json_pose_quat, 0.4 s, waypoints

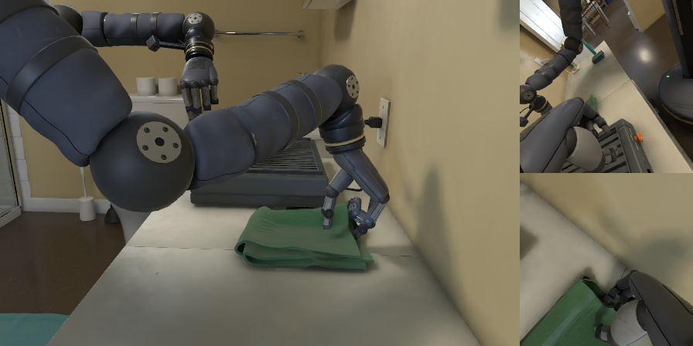R 561 -394 38, -24 24 -94, 67 -66 -34, 19, tips 15 23 124, 15 71 125, 6 43 74, -10 40 66, -21 39 59. L 530 -22 162, 3 -8 -100, 64 76 -4, 11, tips 15 -28 124, 15 -66 126, 6 -43 74, -10 -41 66, -21 -39 59. Camera 53 -752 314, 64 71 -29, 74 -67 1
{"right": {"position": [0.561, -0.394, 0.038], "rotation": [0.160, -0.909, -0.378, 0.067], "gripper": 0.019, "thumb": [0.015, 0.023, 0.124], "index": [0.015, 0.071, 0.125], "middle": [0.006, 0.043, 0.074], "ring": [-0.010, 0.040, 0.066], "little": [-0.021, 0.039, 0.059]}, "left": {"position": [0.530, -0.022, 0.162], "rotation": [0.025, 0.342, 0.939, -0.031], "gripper": 0.011, "thumb": [0.015, -0.028, 0.124], "index": [0.015, -0.066, 0.126], "middle": [0.006, -0.043, 0.074], "ring": [-0.010, -0.041, 0.066], "little": [-0.021, -0.039, 0.059]}}

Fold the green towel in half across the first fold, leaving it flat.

{"right": {"position": [0.544, -0.395, 0.038], "rotation": [0.161, -0.909, -0.378, 0.068], "ring": [-0.010, 0.040, 0.067], "little": [-0.021, 0.039, 0.060]}, "left": {"gripper": 0.012}}
